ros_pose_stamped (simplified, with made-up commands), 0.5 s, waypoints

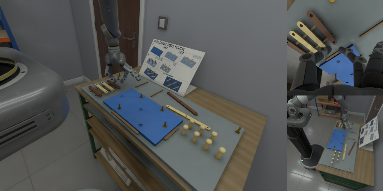R 600 249 89, 4 -7 -100, 66 -75 8, 21, tips 0 -23 175, 30 123 159, 0 21 178, -30 125 157. Base. Camera 67 -306 493, 69 46 -56, 59 -80 6
pose: {position: {x: 0.5998, y: 0.2487, z: 0.0890}, orientation: {x: 0.935, y: 0.353, z: 0.007, w: 0.042}}
gripper: {position: 0.0213}
thumb: {thumb_x: 0.0000, thumb_y: -0.0234, thumb_z: 0.1753}
index: {index_x: 0.0303, index_y: 0.1227, index_z: 0.1588}
middle: {middle_x: 0.0000, middle_y: 0.0212, middle_z: 0.1780}
ring: {ring_x: -0.0303, ring_y: 0.1246, ring_z: 0.1568}
base: {forward: 0.0000, left: 0.0000, turn_left: 0.000}

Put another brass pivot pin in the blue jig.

pose: {position: {x: 0.6939, y: 0.3463, z: 0.0835}, orientation: {x: 0.935, y: 0.352, z: 0.011, w: 0.038}}
gripper: {position: 0.0216}
thumb: {thumb_x: 0.0000, thumb_y: -0.0237, thumb_z: 0.1752}
index: {index_x: 0.0303, index_y: 0.1255, index_z: 0.1562}
middle: {middle_x: 0.0000, middle_y: 0.0213, middle_z: 0.1779}
ring: {ring_x: -0.0303, ring_y: 0.1243, ring_z: 0.1568}
base: {forward: 0.0000, left: 0.0000, turn_left: -0.001}
